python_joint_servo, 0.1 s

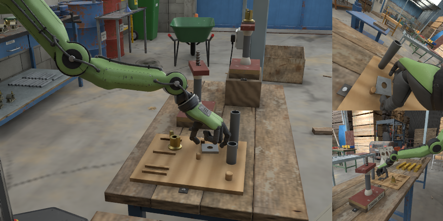R joints 28 19 50 -46 35, 612 -391 21, 4 5 -100, 79 -62 0, 40, tips 15 9 116, 15 84 116, 6 44 75, -10 41 65. Torso joints 810. Base. Camera 194 -1274 530, 28 88 -38, 95 -31 -1
arm.servo_j([0.490, 0.335, 0.873, -0.802, 0.613])
arm.gripper.move(0.040)
arm.move_thumb(0.015, 0.009, 0.116)
arm.move_index(0.015, 0.084, 0.116)
arm.move_middle(0.006, 0.044, 0.075)
arm.move_ring(-0.010, 0.041, 0.065)
torso.move(0.810)
base.move(0.000, 0.000, 0.000)

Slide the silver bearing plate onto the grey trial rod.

arm.servo_j([0.511, 0.324, 0.797, -0.741, 0.592])
arm.move_middle(0.006, 0.044, 0.074)
